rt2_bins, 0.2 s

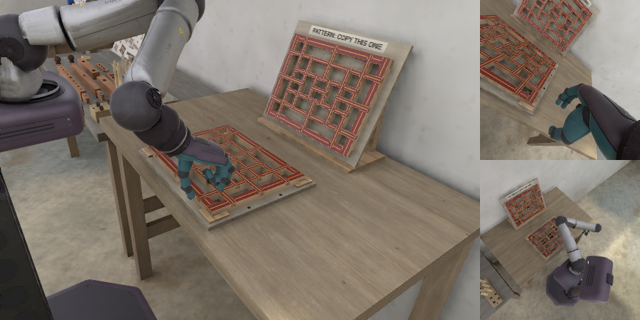R 289 -362 964, 4 0 -100, 100 -4 4, 46, tips 15 16 124, 24 77 125, 6 77 125, -10 40 66, -21 39 60. Base. Camera -8 -886 1377, 51 70 -50, 82 -57 3

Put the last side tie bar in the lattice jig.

1 128 128 128 128 128 128 132 128 128 128 128 128 128 128 128 128 128 128 128 128 128 128 128 128 128
